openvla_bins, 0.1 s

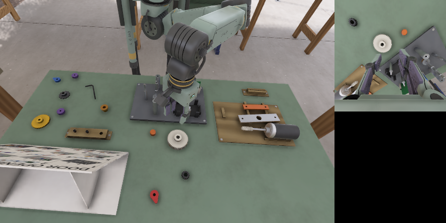R 29 7 546, -4 59 81, -72 -58 39, 45. Base. Camera 1411, 4 -60 -80

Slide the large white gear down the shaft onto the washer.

130 140 135 127 127 127 95 128 128 128
